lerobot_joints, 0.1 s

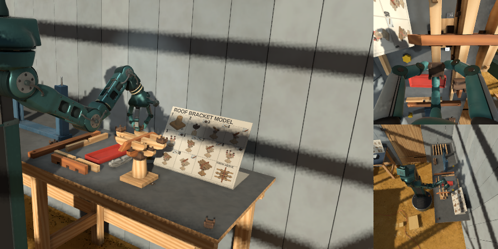R joints -90 52 79 -21 -96 -155, 119 570 219, 0 0 -100, -56 -83 0, 34, tips 0 -25 153, 24 14 153, -20 11 152. Torso joints 592. Base. Camera 1009 -668 696, -45 85 -29, 87 48 7
{"j1.pos": -90.0, "j2.pos": 52.3, "j3.pos": 78.8, "j4.pos": -20.9, "j5.pos": -95.9, "j6.pos": -155.0, "grip.pos": 23, "thumb_x.pos": 0.0, "thumb_y.pos": -24.8, "thumb_z.pos": 152.8, "index_x.pos": 24.4, "index_y.pos": 14.1, "index_z.pos": 152.9, "middle_x.pos": -19.9, "middle_y.pos": 11.5, "middle_z.pos": 152.1, "t1.pos": 592.0, "forward.pos": 0.0, "left.pos": 0.0, "turn_left.pos": 0.0}

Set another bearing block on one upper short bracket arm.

{"j1.pos": -90.0, "j2.pos": 51.9, "j3.pos": 79.0, "j4.pos": -20.7, "j5.pos": -95.8, "j6.pos": -155.3, "grip.pos": 13, "thumb_x.pos": 0.0, "thumb_y.pos": -18.0, "thumb_z.pos": 150.2, "index_x.pos": 17.2, "index_y.pos": 6.0, "index_z.pos": 149.7, "middle_x.pos": -18.0, "middle_y.pos": 12.5, "middle_z.pos": 152.0, "t1.pos": 592.0, "forward.pos": 0.2, "left.pos": 0.0, "turn_left.pos": 0.0}
